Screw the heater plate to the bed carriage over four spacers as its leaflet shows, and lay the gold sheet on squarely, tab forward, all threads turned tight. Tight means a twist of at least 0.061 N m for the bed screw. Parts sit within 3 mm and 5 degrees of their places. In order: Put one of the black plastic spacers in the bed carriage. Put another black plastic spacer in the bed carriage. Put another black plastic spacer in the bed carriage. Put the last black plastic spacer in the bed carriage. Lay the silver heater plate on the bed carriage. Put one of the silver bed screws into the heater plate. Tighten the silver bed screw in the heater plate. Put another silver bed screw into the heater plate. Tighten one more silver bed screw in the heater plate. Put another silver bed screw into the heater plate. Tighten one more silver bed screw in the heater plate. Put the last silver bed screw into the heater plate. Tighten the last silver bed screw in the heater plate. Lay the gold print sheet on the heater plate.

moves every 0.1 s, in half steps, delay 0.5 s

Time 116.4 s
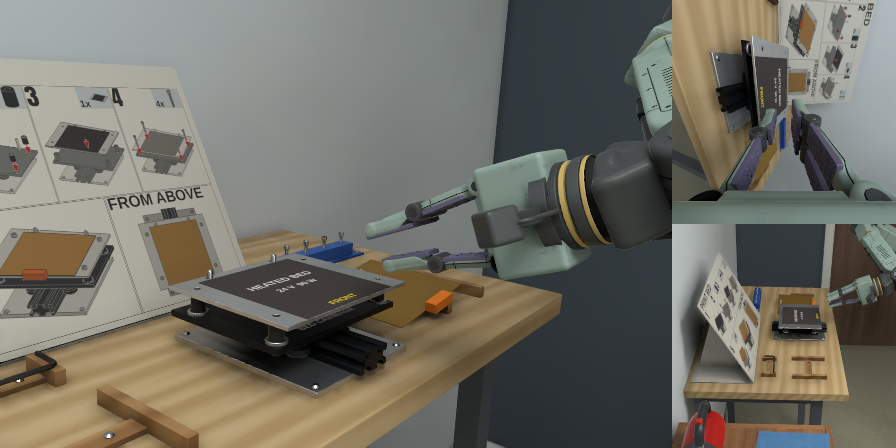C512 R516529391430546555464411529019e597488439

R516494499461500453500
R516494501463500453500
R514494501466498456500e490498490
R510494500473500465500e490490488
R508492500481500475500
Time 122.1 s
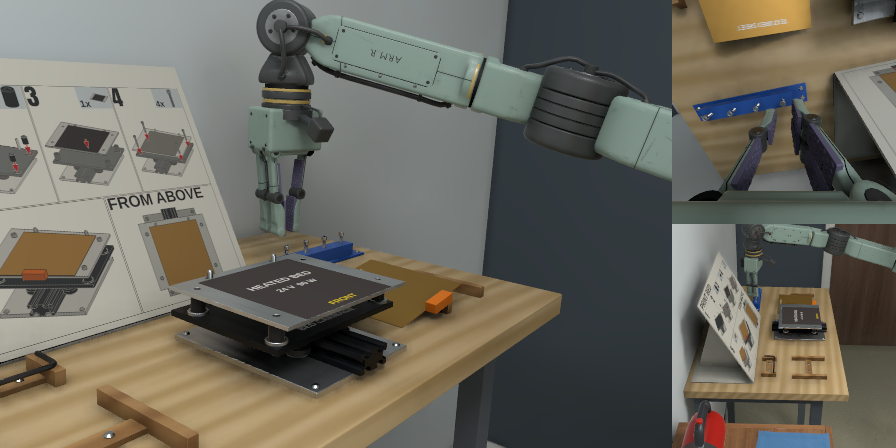C512 R484543470500600500424500435019e569502447

hold
R500500500
R500500500498500500492
R500500500
R500500500500500500500
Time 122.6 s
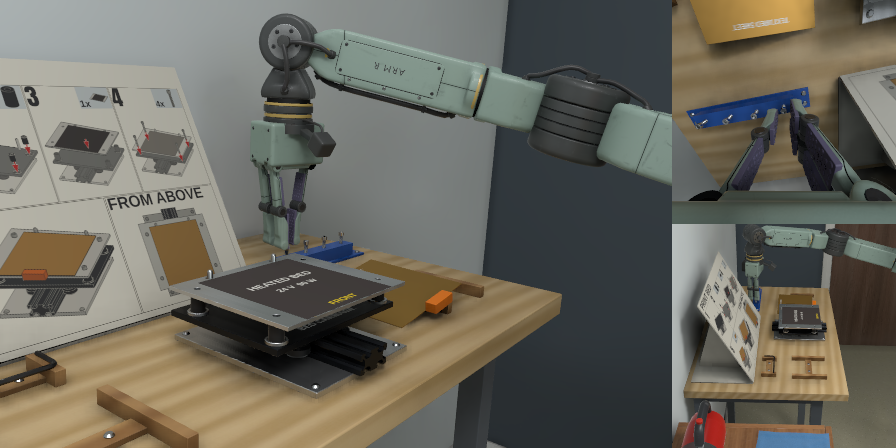C512 R485548469500600500424500435015e571505450

hold
R500500500
hold
hold
R500478500
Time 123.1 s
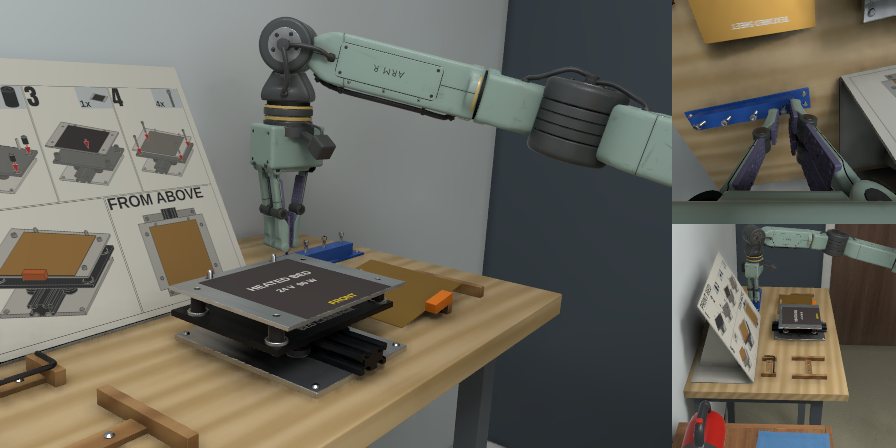C512 R485548469500600499424500435007e571505450

R500456498
R504440493500498500500
R510442482500494500500
R523452452500486500500
R537468422500476500500
R546478408500472500500
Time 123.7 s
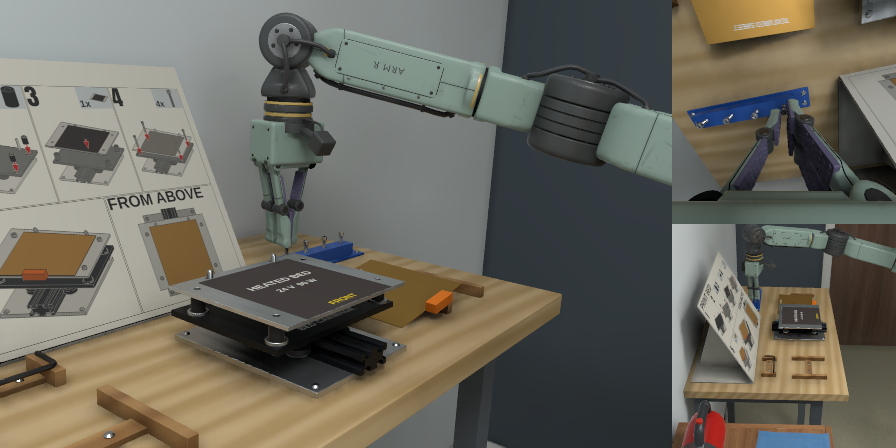C512 R485544469500600500424500435007e570503448

R547480404498470500500
R545482405498470498500e535480516
R548486402498470498500e532472511
R547492404498472498500e527480508
R548494402496470499500
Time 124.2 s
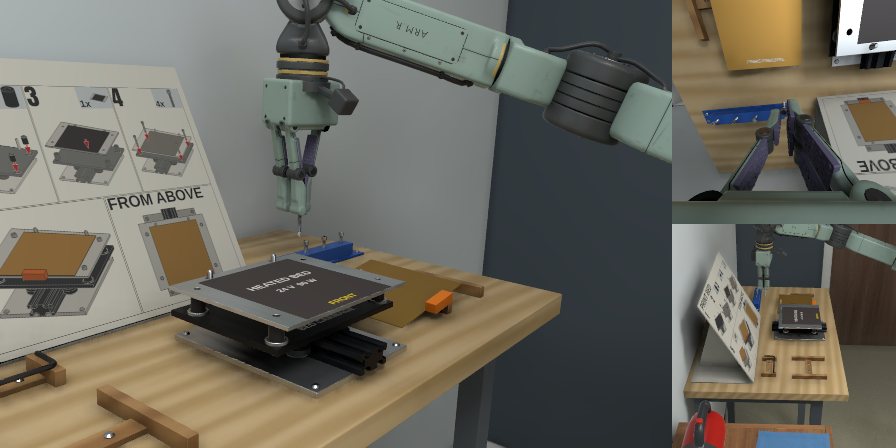C512 R493532452499600501437500423007e579497454

R545498403497470497500
R542500411498472498500
R531508433498480498500
R519516461498488500500
R508514483
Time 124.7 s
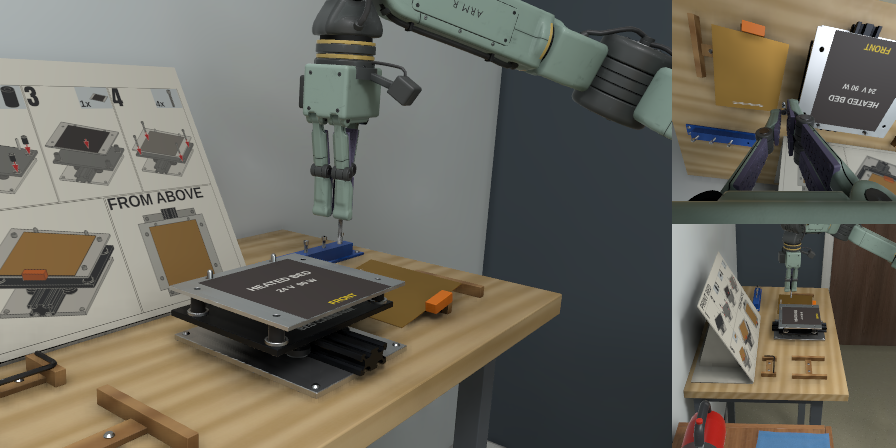C512 R504529429499600500457500410007e587492457

hold
hold
hold
hold
hold
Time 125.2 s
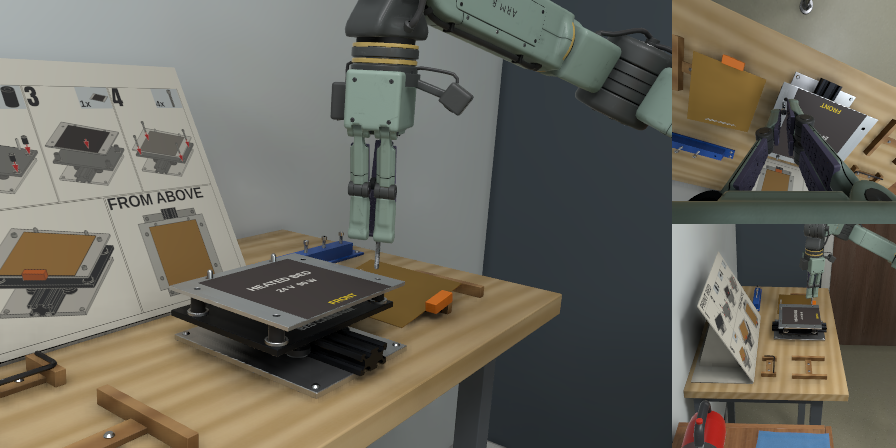C512 R511531415499600500472500404007e588493458

hold
R500502500
R500508498
R502510498
R502512500
R500510500
R500508500
R500508500
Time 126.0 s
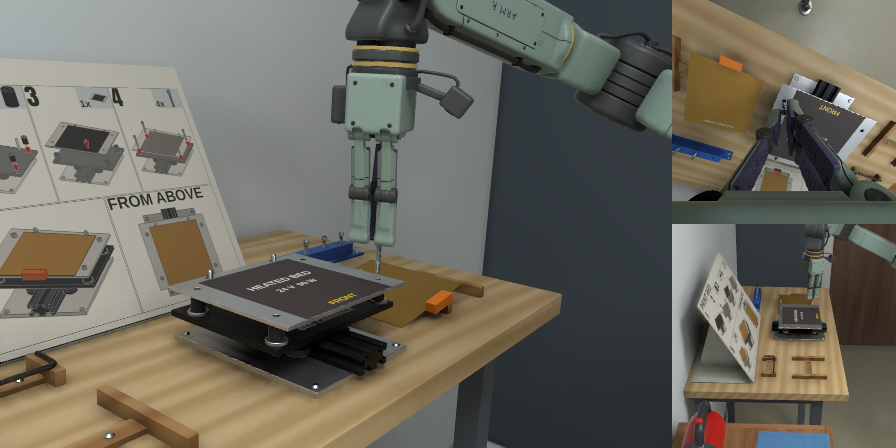C512 R511532414500600500472499404007e588494458

R500510500
R500512500
R500512500
R500510500
R500510500
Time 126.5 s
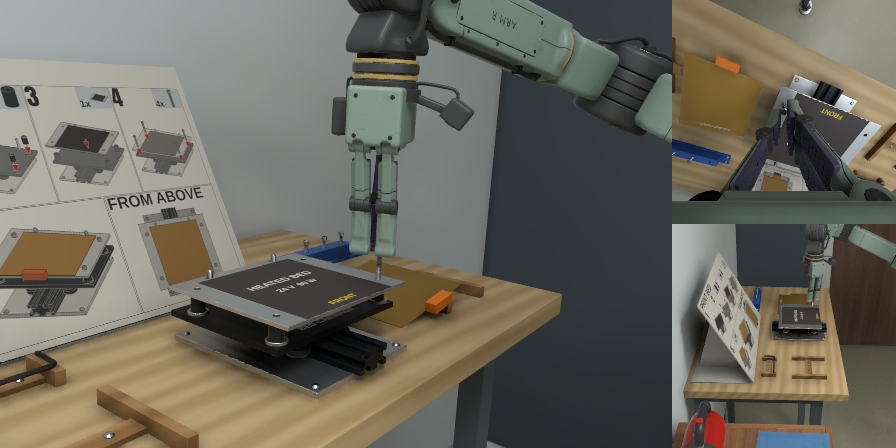C512 R511534414500600500472500404007e588495458

R500512500
R500512500
R500512500
R500510500
R500508500
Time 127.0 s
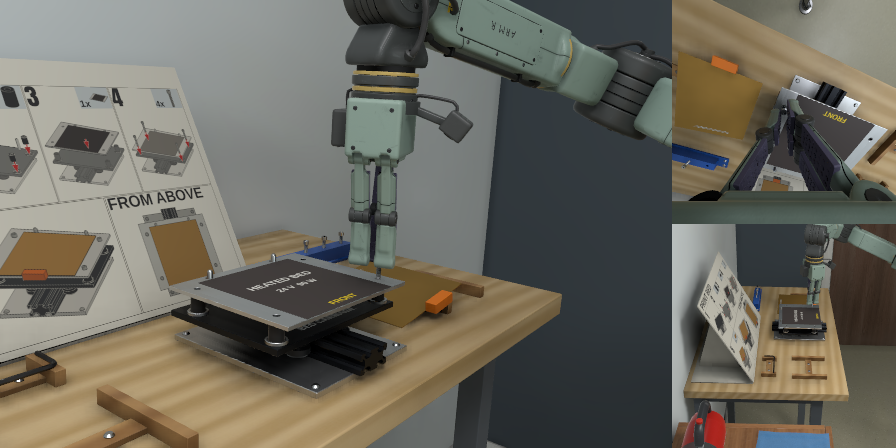C512 R511537414500600500472500404007e588496459

R500500500
hold
hold
hold
hold
hold
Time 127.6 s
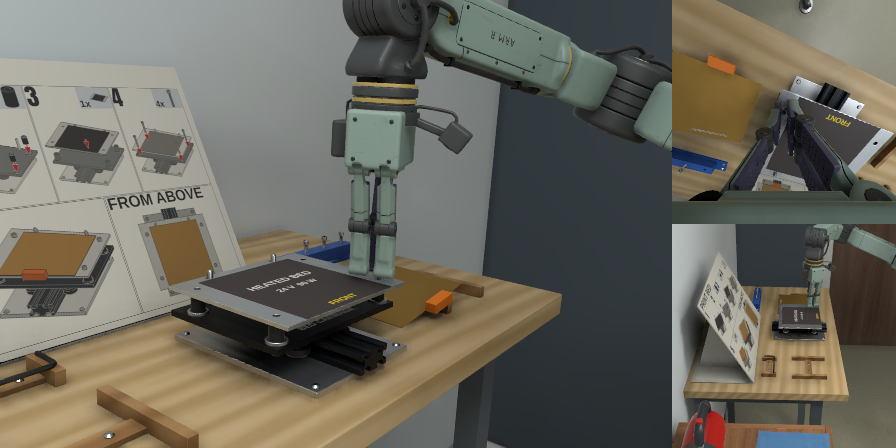C512 R511539414499600500472499404007e588497459

R502500502500550500500
R503502505500600500500
R505502505500622500500
R505502503500620498500
R505502503500620498500
R506502501500624500500e509486498
R506502499502622500500e508492500
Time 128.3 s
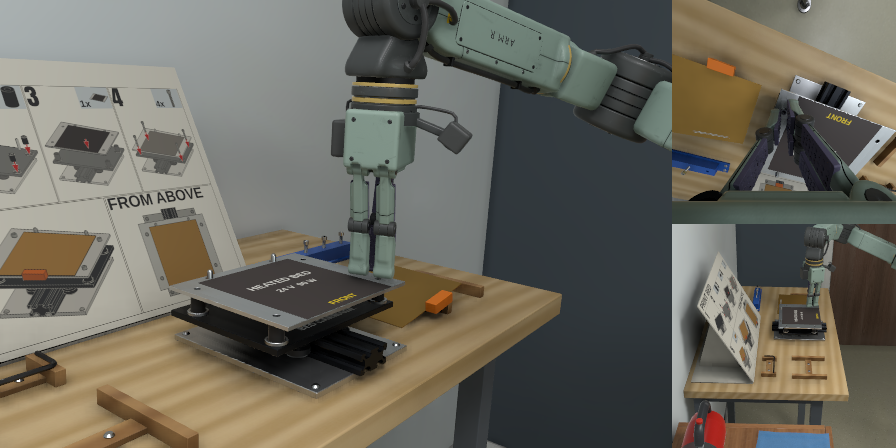C512 R512539415500600500450500414007e589495459

R506502499500620500500e504498501
R507502497500622500500e504496501
R505502497500622500500e502502502
R505502495500624500500e500504502
R503502495500620500500e498506502
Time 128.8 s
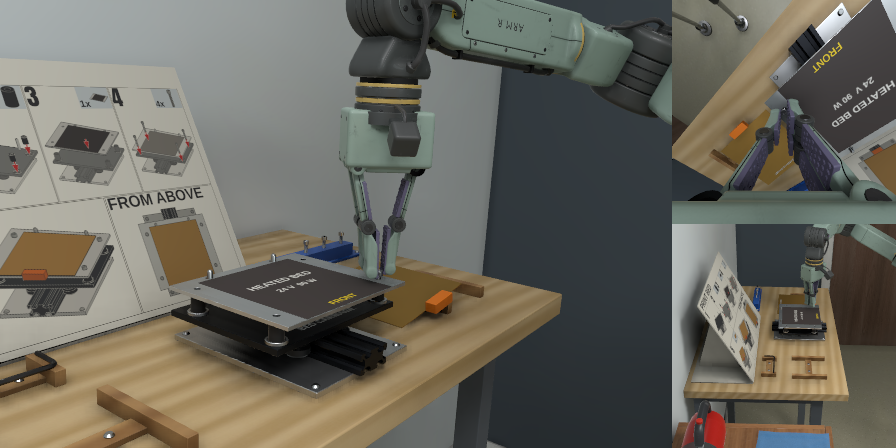C512 R513539415500600500400500507007e592489458

R501502494500622500500e498500500
R501502494500620500500e496502499
R499502494500622500500e495500497
R497502495500620500500e492506498
R497502495500620500500e494502499
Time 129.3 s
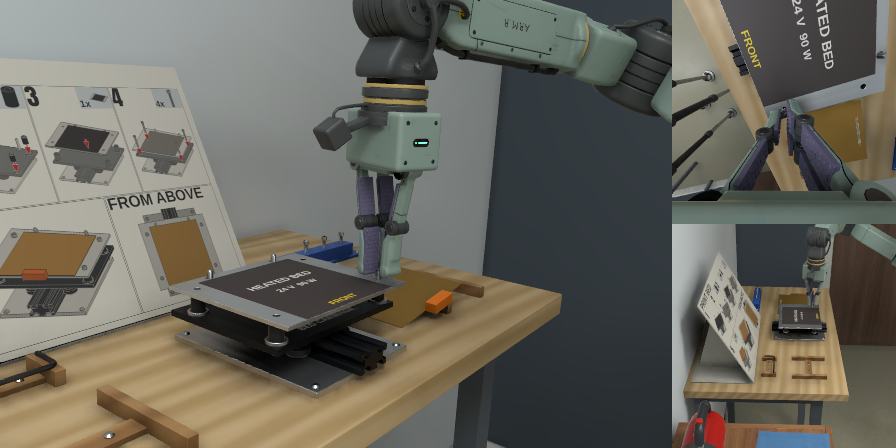C512 R514539415500600500463500593007e593489459

R495502497500624500500e495494495
R495502497500624500500e495500497
R496502499500604500506
R500502500500524500500
R504502501500432500500
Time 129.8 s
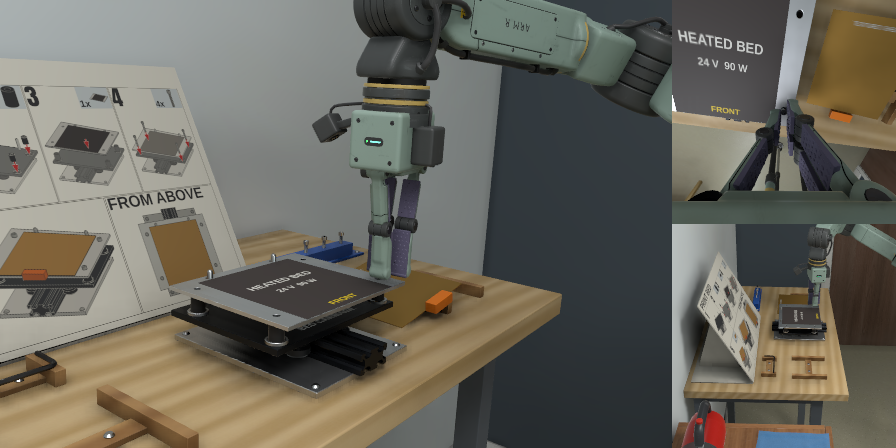C512 R514539413500600500574500567007e592489458

R503502503498386500500e493542515
R503500503498380500500
R503500503500378500500
R503500505500378500500
R503500507500378500500e500508502
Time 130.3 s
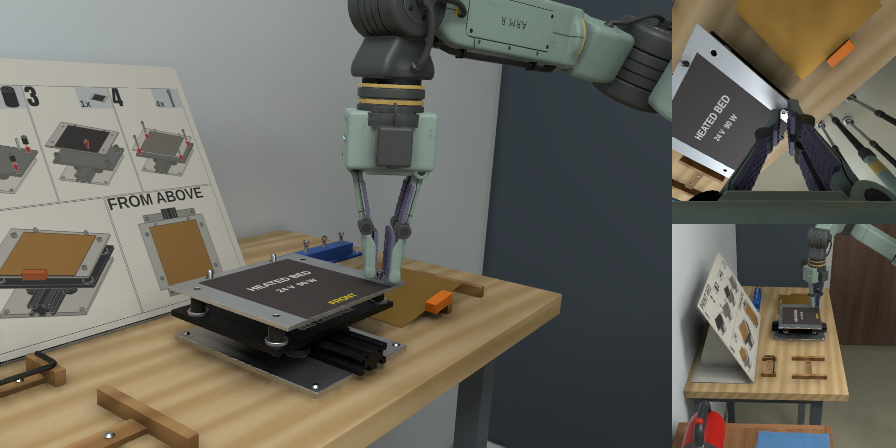C512 R513540412500600501598500520013e591490458

R501500506500378500500
R501500506502380500500e500502500
R499500506500376500500e498494498
R497500505500376498500
R495500503500378500500e498496498
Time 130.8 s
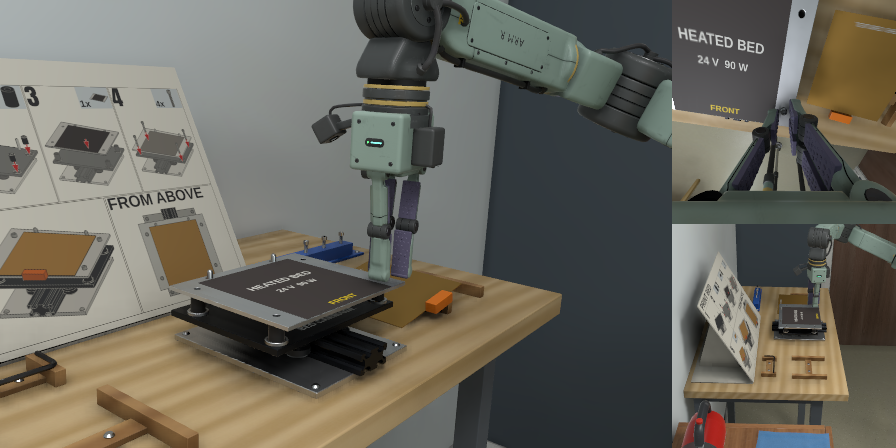C512 R514540414500600499526501597013e590497460

R493502503500378500500
R495500503500376500500e496502499
R494500501500380500500e498492498
R494500499500380500500
R494500499500378500500e495494495
